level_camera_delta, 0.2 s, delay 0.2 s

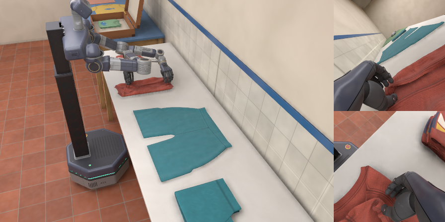R -275 1187 1854, 16 88 -44, -30 47 83, 24, tips 15 27 124, 21 66 125, 4 66 125, -13 67 122, -28 68 110. L 11 1193 1896, 16 88 -44, -31 47 83, 24, tips 14 -27 124, 21 -66 125, 4 -66 125, -13 -67 122, -28 -69 109. Base. Camera 1226, 1 62 79, 100 -1 0

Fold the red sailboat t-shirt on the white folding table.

R499485505508501503502t500500500i500501500r501501500l500501500 L491486523506498502502t501501500i500499500m500499500r500499500l500500500 B500500500
